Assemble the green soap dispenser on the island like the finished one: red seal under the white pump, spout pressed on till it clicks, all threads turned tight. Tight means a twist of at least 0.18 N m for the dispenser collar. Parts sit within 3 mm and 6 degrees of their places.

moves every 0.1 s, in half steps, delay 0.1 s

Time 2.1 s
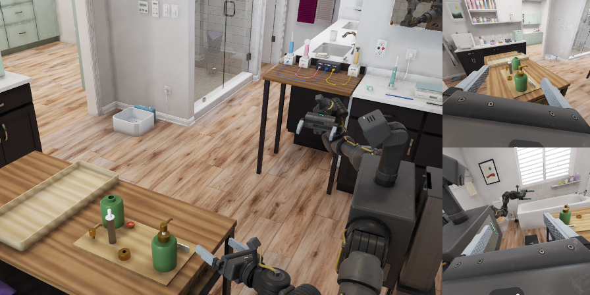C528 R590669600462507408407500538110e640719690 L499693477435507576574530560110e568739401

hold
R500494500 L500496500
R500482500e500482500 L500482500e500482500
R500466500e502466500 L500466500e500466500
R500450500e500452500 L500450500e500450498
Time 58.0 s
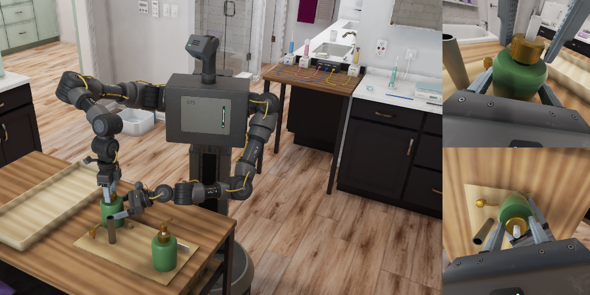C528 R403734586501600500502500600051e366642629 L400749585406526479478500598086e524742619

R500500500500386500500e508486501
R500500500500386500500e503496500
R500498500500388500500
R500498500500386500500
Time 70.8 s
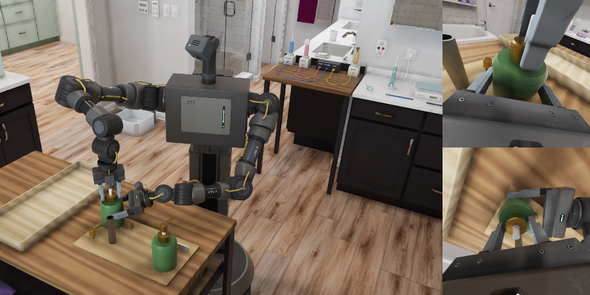C528 R403735586500600500591500542051e364646629 L400749585406526480479500598086e524742619

R500498500500378500500
R500498500500380500500
R500494500500402500500e508484501
R500486500500440500500
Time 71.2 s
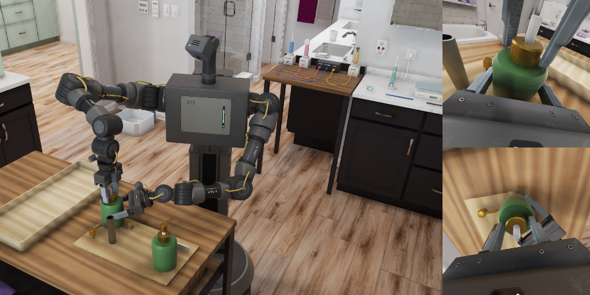C528 R403734586501600500532500595051e365643629 L400749585406526480479500598086e524742619

R500468500498468501500
R501448502498472501500
R499438496498468501500
R492444486500462500500
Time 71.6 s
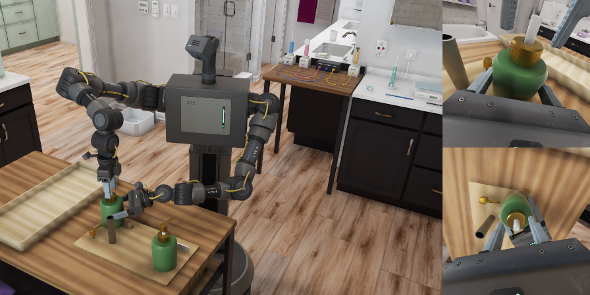C528 R403727586500600499505501600051e366638631 L400749585406526480479500598086e524742619

R481466469500462500500
R470494450499462498500
R462520439499462498491
R460538436497460500500
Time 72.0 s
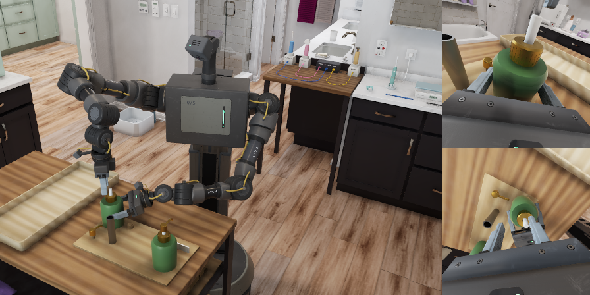C528 R399722579501600499479501598051e368635631 L400749585406526480479500598086e524742619

R461554434498460501500
R465570439498460501500e514556458
R469582449498462501500e507572461
R475590461497464500500e501576467
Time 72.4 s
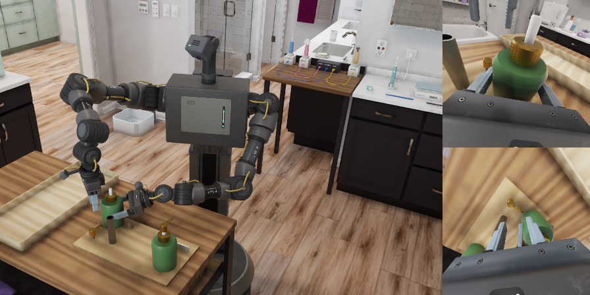C528 R391733566502600499453501588042e372642624 L400749585406526480479500598086e524742619

R484582474497470500500e498570477
R494564487497480500500e495556486
R499538496498490501500
R500516500498496501500
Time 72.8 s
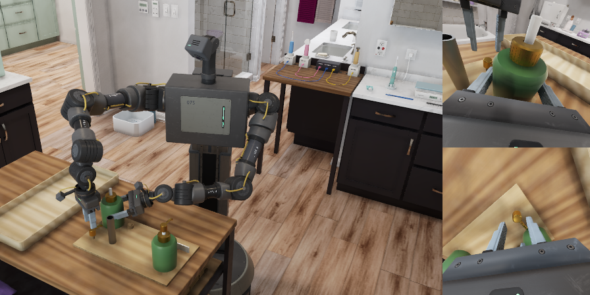C528 R388748562502600499438502579042e372655619 L400749585406526480479500598086e525742619

hold
hold
hold
R500508500
R501518502
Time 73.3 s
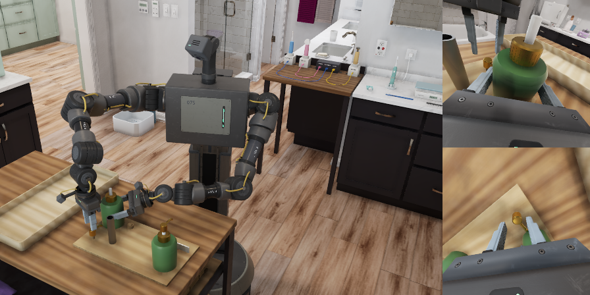C528 R388749562502600498438503578042e371657618 L400749585406526480479500598086e524742619

R501532502
R501540502497500500500
R500540500
R500532500
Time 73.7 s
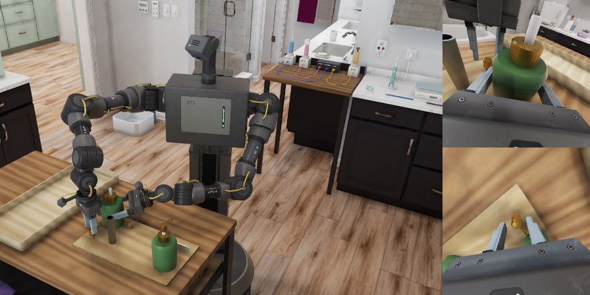C528 R388753562502600498438503578042e371660618 L400749585406526480479500598086e524742619

R502520499
R503512500
hold
hold
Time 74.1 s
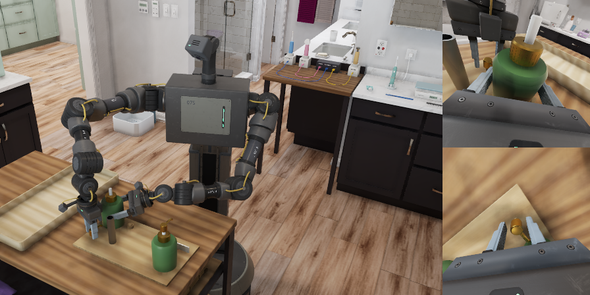C528 R389759562502600497438504578042e371663617 L400749585406526479479500598086e524742619

hold
R500500500500500500460
R500500500500500500460
R500500500500500500462
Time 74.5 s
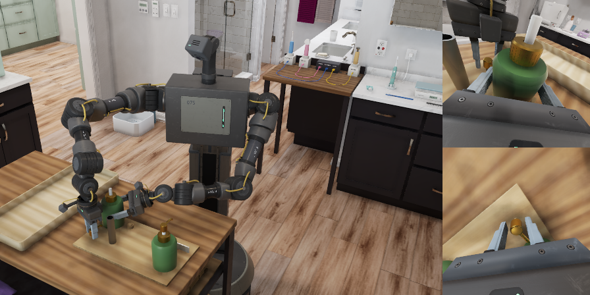C528 R389759562502600497438504578031e371664618 L400749585406526479479500598086e524742619

hold
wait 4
R500492500
R500482500
R500460500
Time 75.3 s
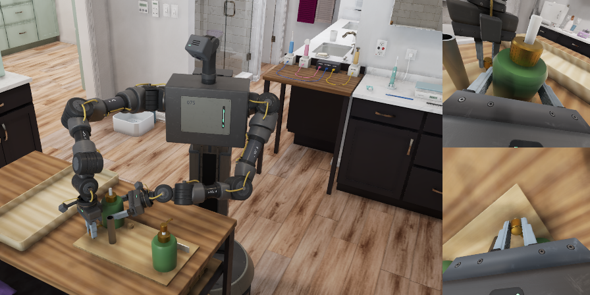C528 R389759562502600497438504578023e371663618 L400749585406526479479500598086e524742619

R500438500502500499500
R502410499505500497500
R503392500508500497500
R508382511506498498500e512426514
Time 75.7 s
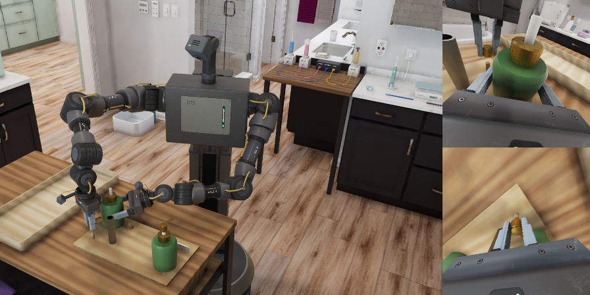C528 R388748562503600498438503578023e370657619 L400749585406526479479500598086e524742619

R517386527506498498500e504426524
R528398551505498497500e493422539
R540420567505500497500e486430546
R549456583505500497500
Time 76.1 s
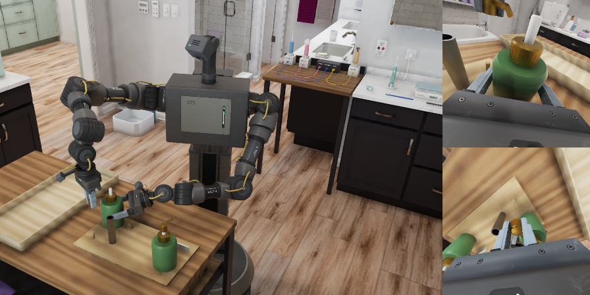C528 R392726567505600501437502578023e371642624 L400749585406526479479500598086e524742619

R551488586
R541506572504500499500
R529506548
R517504525
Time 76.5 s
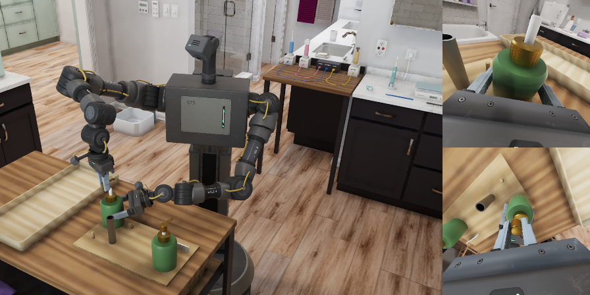C528 R400720582506600503437501578023e366637632 L400749585406526479479500598086e524742619

hold
hold
R500502500
hold
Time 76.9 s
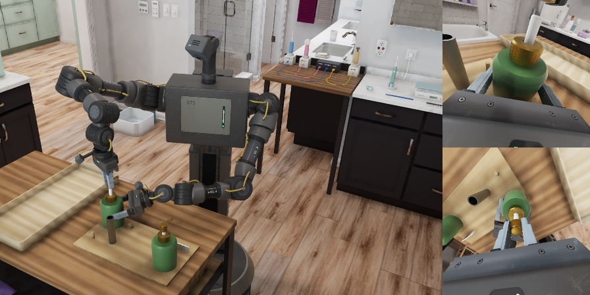C528 R402721586506600504437500578023e365637632 L400749585406526479479500598086e524742619

hold
R503504500
R503508500
R503514500
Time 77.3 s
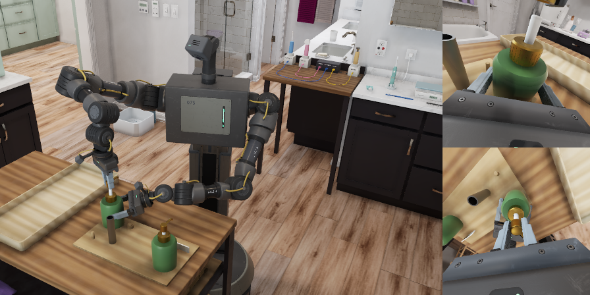C528 R402721586506600504437500578023e365638632 L400749585406526479479500598086e524742619

R502520499
R500522500
R500522500
R500522500
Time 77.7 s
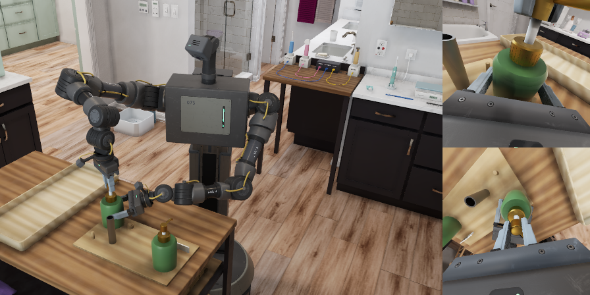C528 R403725586506600504437500578023e365640631 L400749585406526479479500598086e524742619

R501520502
R500522500
R500530500
R500532500502500499500
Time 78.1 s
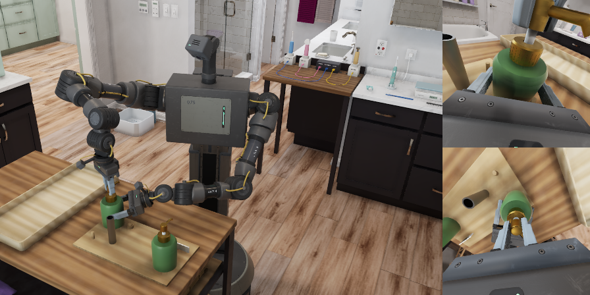C528 R403727586506600504437501578023e364641631 L400749585406526479479500598086e524742619

R500530500
R500526500
hold
hold
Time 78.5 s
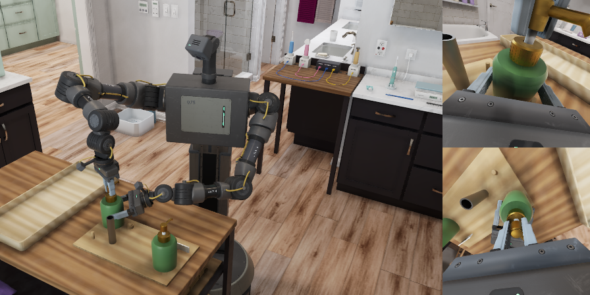C528 R403729586506600504437501578023e364642630 L400749585406526479479500598086e524742619

hold
R500516500
R500512500
R500508500
R500502500e503494500
R500498500
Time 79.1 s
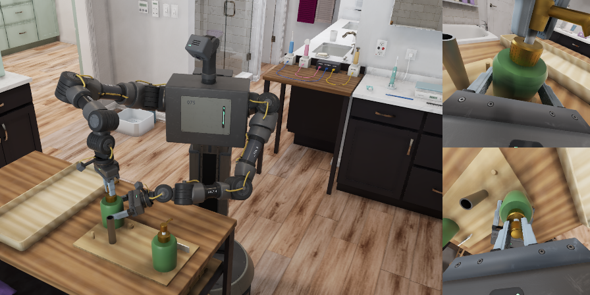C528 R403729586506600504437501578023e364642630 L400749585406526479478500598086e524742619

R500496500
hold
hold
R500498500
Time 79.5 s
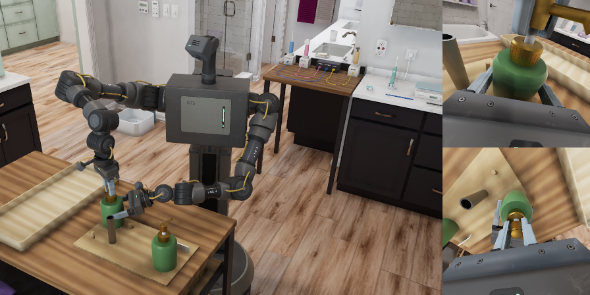C528 R403728586506600504437501578023e364641631 L400749585406526479478500598086e524742619

hold
hold
R500492500
R500484500
R502478499
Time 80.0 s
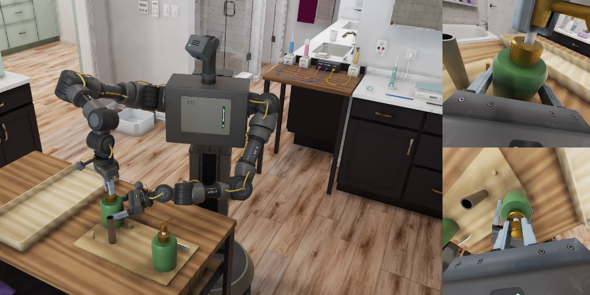C528 R403728586506600504437500578023e364641631 L400749585406526479478500598086e524742619

R502480499
R500490500
R500502500
R500512500
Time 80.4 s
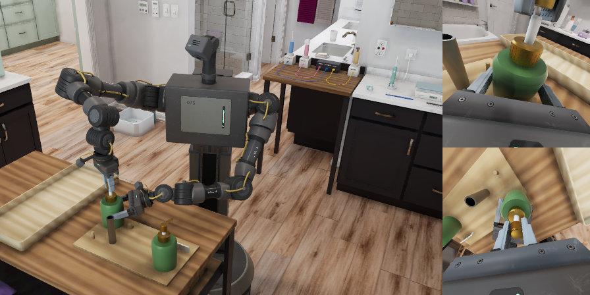C528 R403724586506600504437501578023e364639631 L400749585406526479478500598086e524742619

R500518500
R500518500
R501514502
R500510500
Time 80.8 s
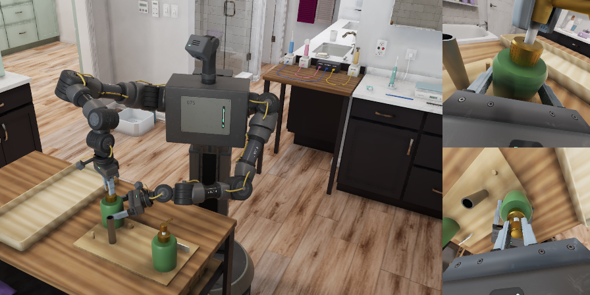C528 R403727586506600504437500578023e364641631 L400749585406526479478500598086e524742619

R500508500500500500511
hold
hold
hold
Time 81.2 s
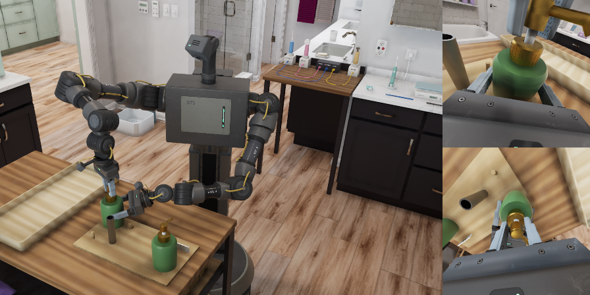C528 R403729586506600504437501578034e364642630 L400749585406526479478500598086e524742619

R500498500
R500492500498500501500
R500482500496500505500
R500466500496500508500
R500456500494500509500
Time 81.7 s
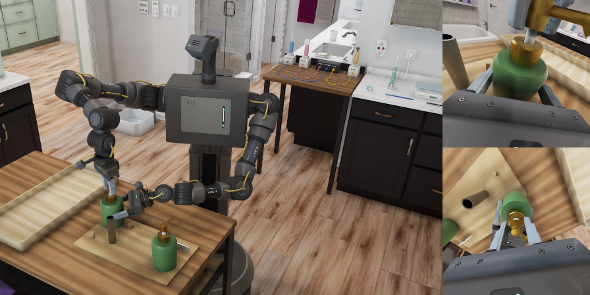C528 R403726586504600503437500578034e364641631 L400749585406526479478500598086e524742619

R500460500495500506500
R501472502496500505500
R501486502
hold
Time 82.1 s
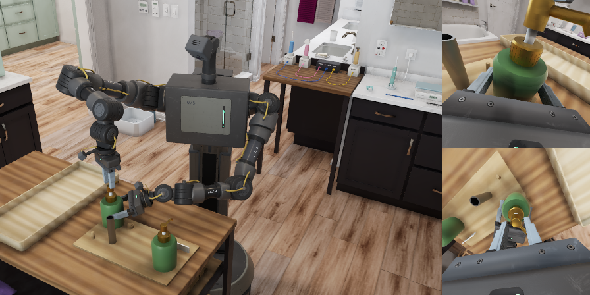C528 R403719586500600500437500578034e365636632 L400749585406526479478500598086e524742619

hold
R500500500500500500474
hold
hold
hold
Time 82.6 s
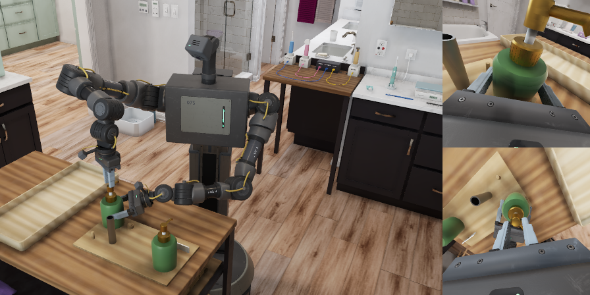C528 R403719586500600500437500578018e366636632 L400749585406526479478500598086e524742619

hold
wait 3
R502502499
R502504499
R502508499
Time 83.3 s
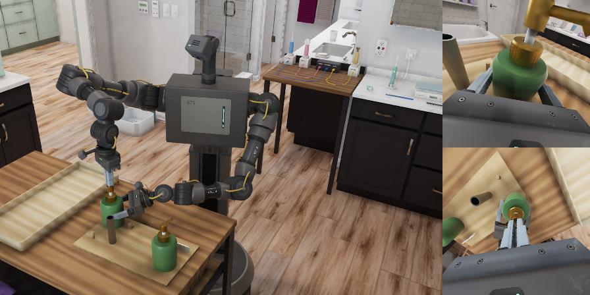C528 R403720586500600500437500578005e366636632 L400749585406526479478500598086e524742619

R500512500
R500516500e499502498
R500520500
R500526500
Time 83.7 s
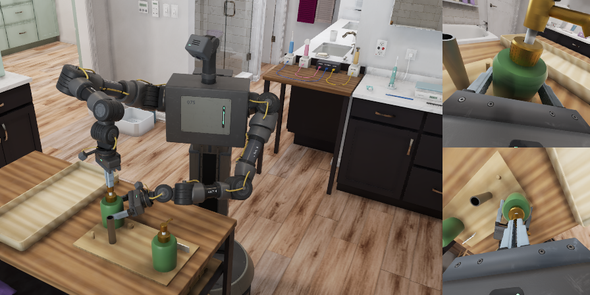C528 R403720586500600499437500578005e366636632 L400749585406526479478500598086e524742619

R500532500
R500534500
R500534500
hold
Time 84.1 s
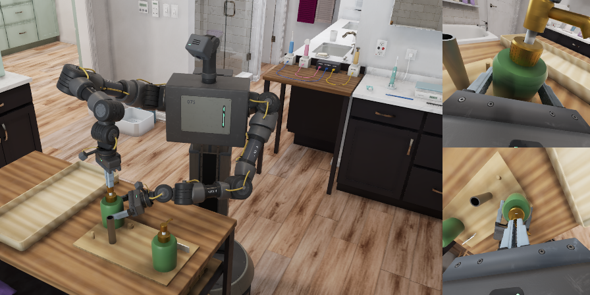C528 R403721586499600499437501578005e366636632 L400749585406526479478500598086e524742619

hold
R500524500
R500514500
R500502500
R500492500502498499528
R500490500
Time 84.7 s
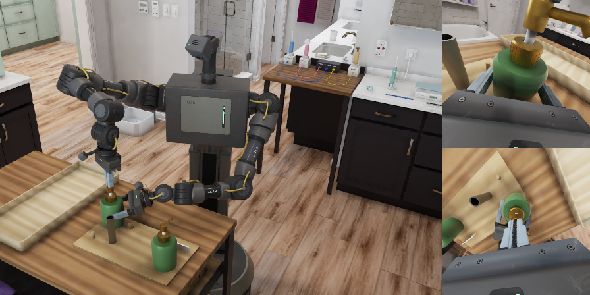C528 R403721586499600500437500578005e366636632 L400749585406526479478500598086e524742619

hold
hold
hold
hold
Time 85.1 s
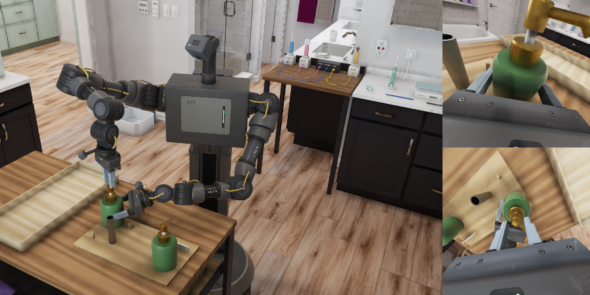C528 R403719586500600500436500577033e366635632 L400749585406526479478500598086e524742619

R500502500
R500508500
R499516498
R499526498
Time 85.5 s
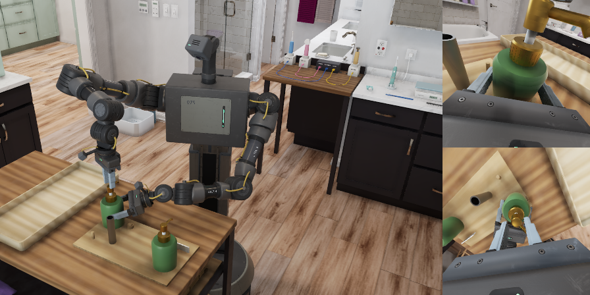C528 R403720586500600500437500577033e366635632 L400749585406526479478500598086e524742619

R499532498
R500530500
R500522500
hold
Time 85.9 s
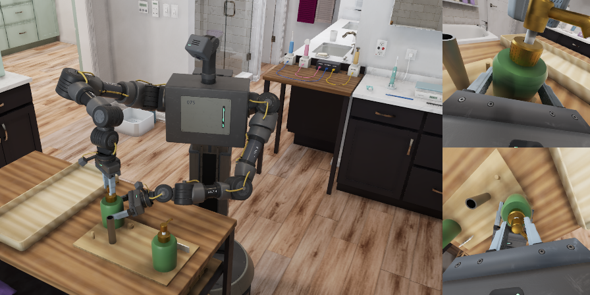C528 R403726585500600500437500577033e365639631 L400749585406526479478500598086e525742619

hold
hold
R499500498500500500466
hold
R500500500
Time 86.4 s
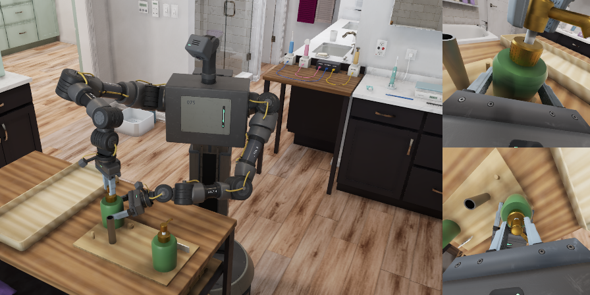C528 R402727585500600500437500577033e365640630 L400749585406526479478500598086e524742619

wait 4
R500496500
hold
hold
R501496502500500500523 L500500500500500500511
hold
